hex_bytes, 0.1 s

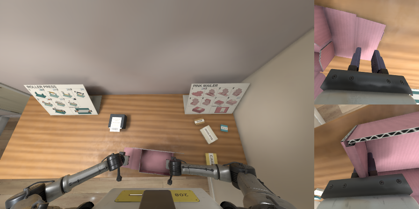R 108 886 -122, 0 100 0, -99 0 10, 9. L -232 844 -89, 5 100 -1, -99 5 10, 30. Base. Head 0 69. Camera 908, 0 93 36, 100 0 0

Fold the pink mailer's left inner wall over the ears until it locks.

800800800800800800E927FA86088B8287E67F9AF8800800800800800
